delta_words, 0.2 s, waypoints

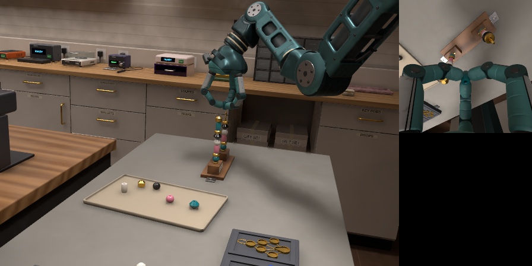R 80 219 1038, 0 100 -1, 99 0 12, 10, tips 0 -13 136, 12 7 136, -11 7 135. Camera 1265, 2 27 96, 100 -6 0

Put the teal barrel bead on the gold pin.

R right 7 down 4 away 43 tipaway 0 close 10t500503498i496497497m504497497
